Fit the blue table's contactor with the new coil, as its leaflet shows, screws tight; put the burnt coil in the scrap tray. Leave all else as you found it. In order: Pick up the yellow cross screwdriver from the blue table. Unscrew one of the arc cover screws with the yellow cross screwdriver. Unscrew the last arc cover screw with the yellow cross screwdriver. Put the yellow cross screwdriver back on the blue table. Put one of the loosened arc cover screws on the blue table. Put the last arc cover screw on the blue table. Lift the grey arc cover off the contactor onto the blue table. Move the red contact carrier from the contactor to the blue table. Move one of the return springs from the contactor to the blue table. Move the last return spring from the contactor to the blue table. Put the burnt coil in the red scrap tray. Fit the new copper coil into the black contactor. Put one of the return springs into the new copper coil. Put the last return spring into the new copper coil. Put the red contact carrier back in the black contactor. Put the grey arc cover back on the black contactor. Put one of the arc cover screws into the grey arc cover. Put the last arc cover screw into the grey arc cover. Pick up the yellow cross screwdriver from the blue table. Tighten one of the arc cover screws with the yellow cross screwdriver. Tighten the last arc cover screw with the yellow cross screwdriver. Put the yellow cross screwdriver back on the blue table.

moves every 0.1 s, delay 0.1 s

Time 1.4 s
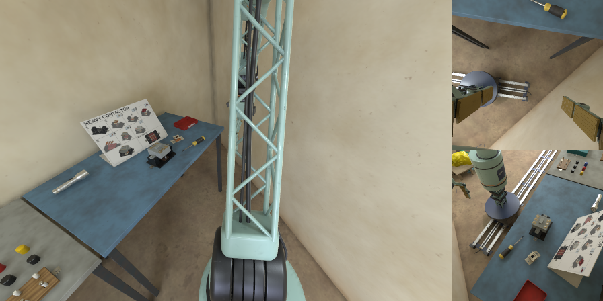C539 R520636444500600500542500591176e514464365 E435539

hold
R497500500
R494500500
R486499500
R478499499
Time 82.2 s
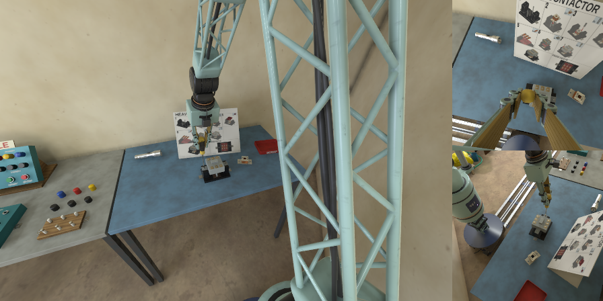C538 R468621420484596523589504546031e515458324 E480538

R500502502500477498500
R501502501500476499500
R501502501501475499500
R500502502501473498500
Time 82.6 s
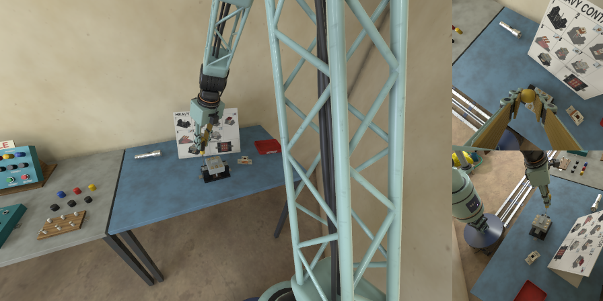C538 R469621421477596516566504575031e518459328 E480538

R499502502501471498500
R499502502501469498500
R500502502502466499500
R499502503502464499500
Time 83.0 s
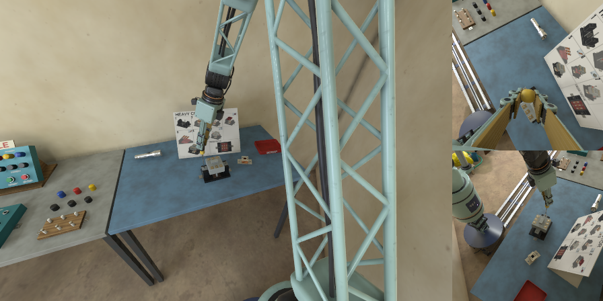C538 R469621421473596503525504597031e518463335 E480538

R498502502502461499500
R497502502502458499500
R497502501503454500500
R496502501503451501500
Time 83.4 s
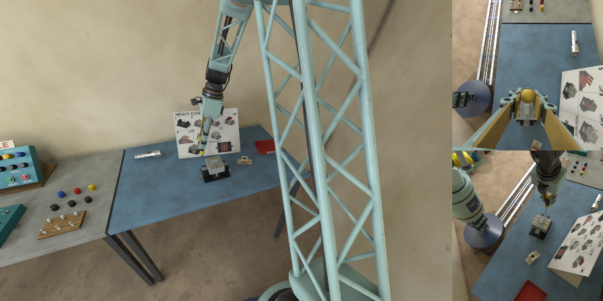C538 R468621422477596486463504593031e515469345 E480538

R496502500502450501500
R496502500502449500500
R498502499502454501500
R499502498502461501500
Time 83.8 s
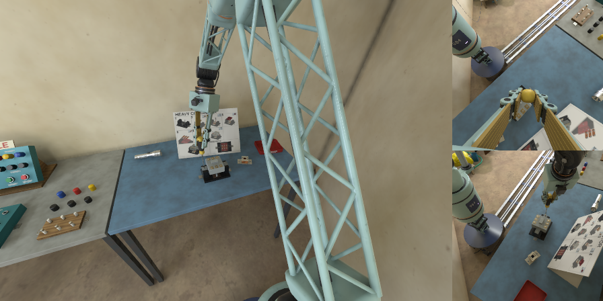C538 R467621422494596473406504534031e507476352 E480538

R501502499502471502500
R501502499501481501500
R501502501500490501500
hold
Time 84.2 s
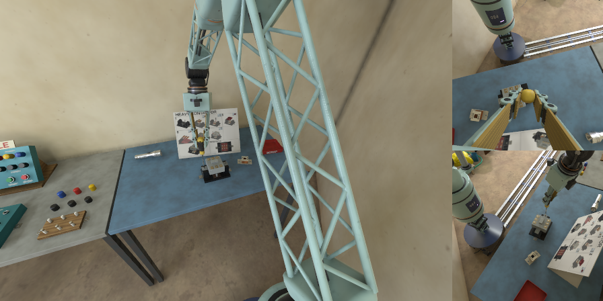C538 R467621422501596473400502503031e504477352 E480538

hold
hold
R501499499501507499500
R502497499501515500500
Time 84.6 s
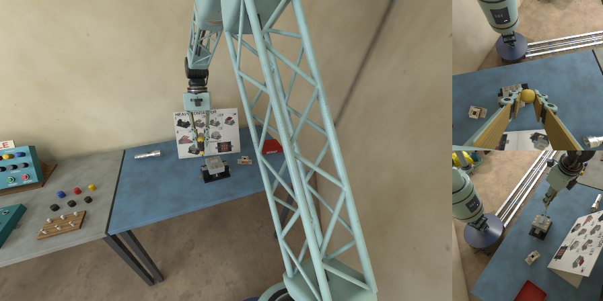C538 R468621422501596473400502503031e504477352 E480538

R503495498500525500500
R503495498500535500500
R501497498500543500500
R501498498500549500500
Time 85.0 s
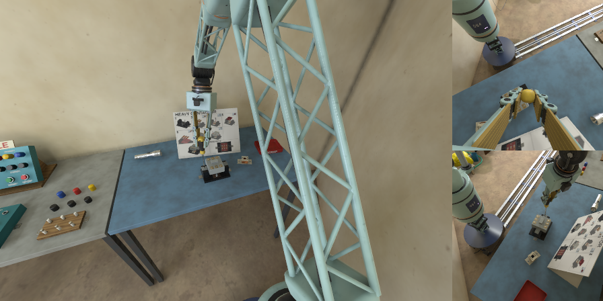C538 R469620421490596476411502545031e511473348 E480538

R500499498500550501500
R500499498500549501500
R500498499501546500500
R499499498501544500500
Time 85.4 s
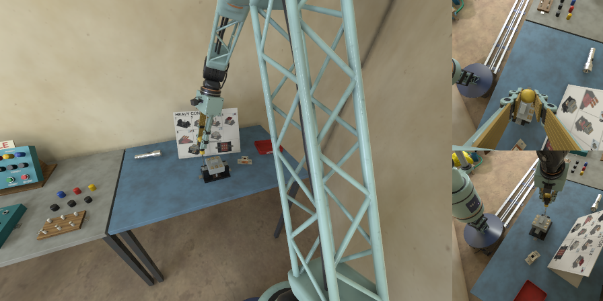C538 R468620420475596489467503594031e517465339 E480538

R499499498500541500500
R499499500500538500500
R499499500500536499500
R498499499500533499500
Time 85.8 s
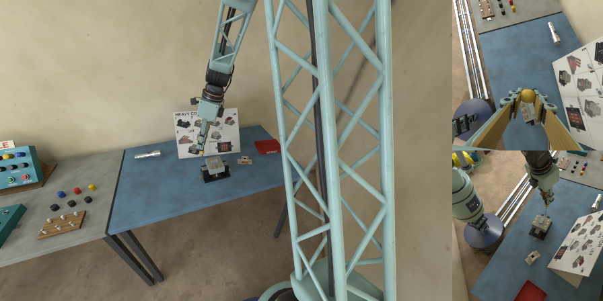C538 R468620420473596505528503596031e518460330 E480538

R499499500501530499500
R499499500500528500500
R499499500500526500500
R500500500500524499500
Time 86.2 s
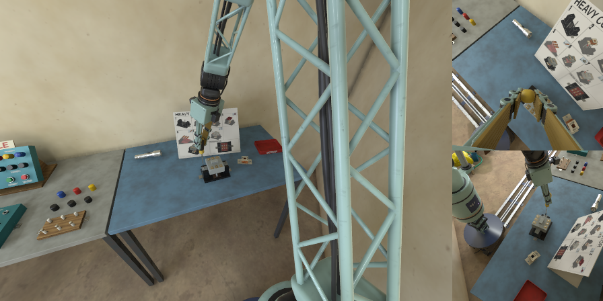C538 R468620420478596517568503573031e516458325 E480538

R499500500500523500500
R499499500500523500500
R500500500500523500500
R499500500500523499500
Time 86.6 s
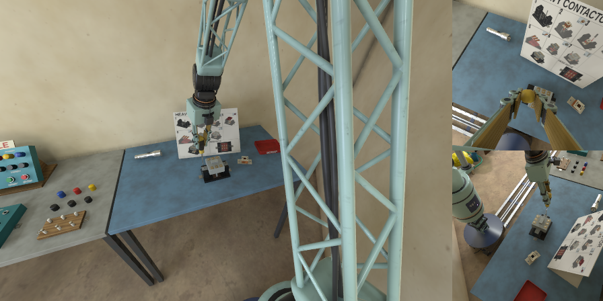C538 R467620420485596523589503545031e514457322 E480538

R499500500500523499500
R499500500500523499500
R499500500500523500500
R499500500500523500500
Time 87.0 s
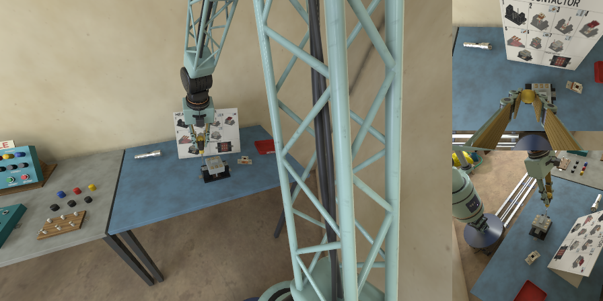C538 R467620420495596526599502511031e510458321 E480538

R499500500500524500500
R499500501500526499500
R499500501500528499500
R499500501500530499500
